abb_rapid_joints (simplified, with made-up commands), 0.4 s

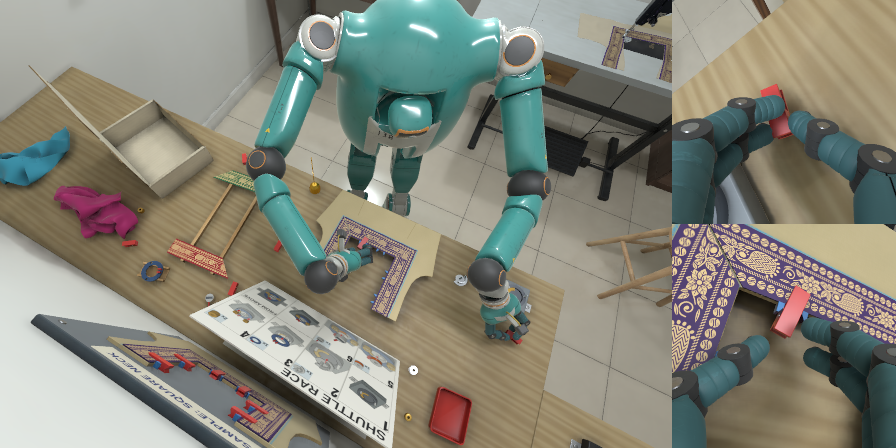R joints 73 37 -56 63 107 -100 -52, 453 -102 42, -54 36 -76, 9 92 37, 22, tips 0 -19 145, 12 20 147, -12 21 147. L joints 61 28 -33 72 6 -97 143, 646 288 47, 41 53 -74, 48 -82 -31, 5, tips 0 12 145, 12 -8 145, -12 -14 147. Torso joints 470. Base. Camera 742 -144 858, -41 -3 -91, -7 100 0
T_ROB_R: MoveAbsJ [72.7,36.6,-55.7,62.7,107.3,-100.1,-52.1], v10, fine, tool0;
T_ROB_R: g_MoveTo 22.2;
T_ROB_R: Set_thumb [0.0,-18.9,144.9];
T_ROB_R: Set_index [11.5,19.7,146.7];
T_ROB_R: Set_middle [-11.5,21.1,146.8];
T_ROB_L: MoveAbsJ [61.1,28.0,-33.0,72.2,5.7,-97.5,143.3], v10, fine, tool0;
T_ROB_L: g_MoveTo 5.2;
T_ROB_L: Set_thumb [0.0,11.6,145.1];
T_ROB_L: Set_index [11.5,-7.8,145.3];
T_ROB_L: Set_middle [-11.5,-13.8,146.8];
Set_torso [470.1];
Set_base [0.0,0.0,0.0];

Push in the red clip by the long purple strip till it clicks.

T_ROB_R: MoveAbsJ [73.2,40.3,-57.9,74.1,101.0,-92.8,-36.0], v150, fine, tool0;
T_ROB_R: g_MoveTo 25.7;
T_ROB_R: Set_thumb [0.0,-22.4,145.9];
T_ROB_R: Set_index [11.5,19.2,146.6];
T_ROB_R: Set_middle [-11.5,20.9,146.7];
T_ROB_L: g_MoveTo 0.0;
T_ROB_L: Set_thumb [0.0,9.2,144.0];
T_ROB_L: Set_index [11.5,-8.3,145.6];
T_ROB_L: Set_middle [-11.5,-9.3,145.0];
Set_base [0.1,0.0,0.0];
